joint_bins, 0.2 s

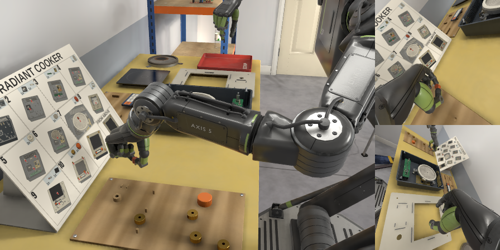R joints 80 88 -74 115 111 -64 -34, 384 -324 198, 0 -1 -100, 54 84 0, 23, tips 15 20 125, 15 74 126, 6 43 74, -10 40 66, -21 40 59. L joints 39 55 -38 85 75 -59 -20, 540 336 46, 1 0 -100, -83 55 -1, 2, tips 18 -34 106, 19 -58 108, 6 -43 65, -10 -41 58, -22 -41 52. Torso joints 352. Base. Camera 293 965 506, 16 -87 -47, -98 -18 0

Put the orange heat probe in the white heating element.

128 128 128 128 128 128 128 61 128 128 128 128 128 128 128 128 128 128 128 128 128 128 128 126 124 122 163 89 124 192 1 128 128 128 128 128 128 128 127 127 128 127 127 128 127 127 128 128 128 128
